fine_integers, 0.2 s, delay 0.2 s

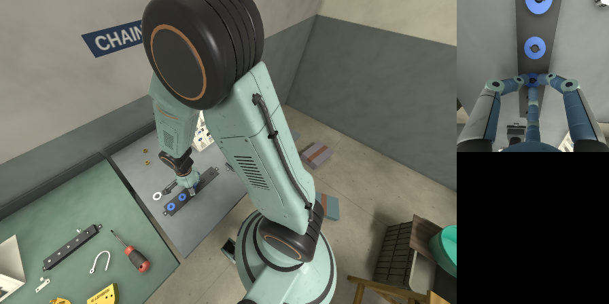R 327 76 29, 0 -1 -100, 90 -43 0, 16, tips 0 -16 146, 15 9 146, -13 9 147. Base. Camera 24 159 672, 41 -41 -82, -71 -71 0
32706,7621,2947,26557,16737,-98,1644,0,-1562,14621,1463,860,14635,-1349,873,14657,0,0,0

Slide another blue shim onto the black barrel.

32071,3580,9013,26702,16494,-55,151,0,-561,14121,164,70,13925,45,-27,13857,8,0,0
